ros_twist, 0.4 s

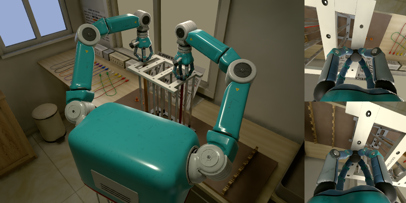R 420 -17 428, -1 0 -100, 74 67 -1, 23, tips 0 -18 123, 18 0 123, 0 18 123, -18 0 123. L 505 243 426, -1 1 -100, -59 80 1, 22, tips 0 18 122, 16 0 121, 0 -17 121, -19 0 122. Base. Camera -402 -321 946, 69 40 -61, 48 -88 -3

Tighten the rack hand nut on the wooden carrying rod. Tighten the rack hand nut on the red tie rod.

right_twist: {linear: {x: 0.000, y: 0.000, z: -0.005}, angular: {x: -0.03, y: 0.00, z: -1.31}}
right_gripper: {position: 0.007}
right_thumb: {thumb_x: 0.000, thumb_y: 0.012, thumb_z: -0.008}
right_index: {index_x: -0.013, index_y: 0.000, index_z: -0.011}
right_middle: {middle_x: 0.000, middle_y: -0.014, middle_z: -0.011}
right_ring: {ring_x: 0.013, ring_y: 0.000, ring_z: -0.010}
left_twist: {linear: {x: 0.000, y: -0.002, z: -0.005}, angular: {x: 0.00, y: 0.01, z: -1.31}}
left_gripper: {position: 0.006}
left_thumb: {thumb_x: 0.000, thumb_y: -0.002, thumb_z: -0.002}
left_index: {index_x: 0.000, index_y: 0.000, index_z: 0.000}
left_middle: {middle_x: 0.000, middle_y: 0.000, middle_z: 0.000}
left_ring: {ring_x: 0.003, ring_y: 0.000, ring_z: -0.002}
cmd_vel: {linear: {x: 0.000, y: 0.000}, angular: {z: 0.000}}
